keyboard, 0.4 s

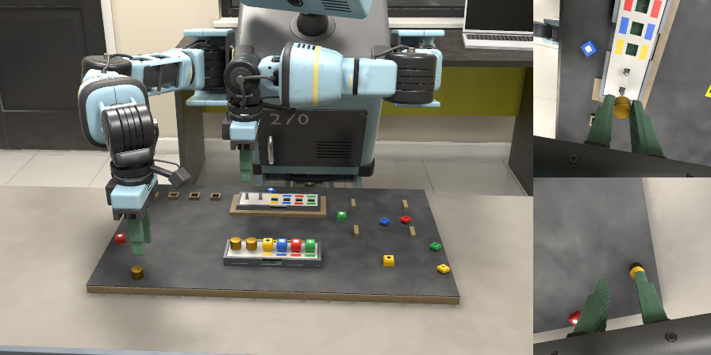R -220 569 945, 1 100 1, -9 1 -100, 30. L -47 553 1182, 0 100 -1, -9 -1 -100, 19. Base. Camera 644, -1 43 90, 100 1 0

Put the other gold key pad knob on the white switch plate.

R> a11 f3 s11 L> x8
